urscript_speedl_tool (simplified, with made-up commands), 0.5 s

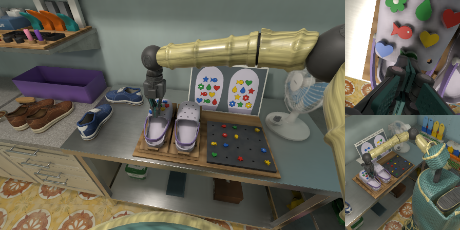R -72 446 515, -2 99 -10, 99 0 -16, 0. Base. Camera 614, 0 67 74, 100 0 0

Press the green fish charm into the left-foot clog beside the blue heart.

speedl(in_tool([-0.003, 0.000, -0.012, 0.00, 0.00, 0.00]), a=5)
rq_move(255)
set_base([0.000, 0.000, 0.000])
